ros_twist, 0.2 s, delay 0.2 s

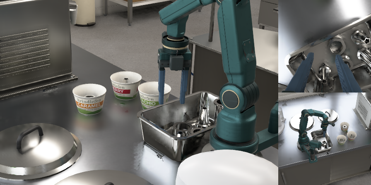R 223 1 108, 0 1 -100, -52 -85 -1, 46. Camera -610 762 640, 72 -56 -42, -61 -79 2

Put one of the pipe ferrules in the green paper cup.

twist: {linear: {x: -0.098, y: -0.039, z: -0.001}, angular: {x: 0.11, y: 0.11, z: -0.22}}
gripper: {position: 0.046}
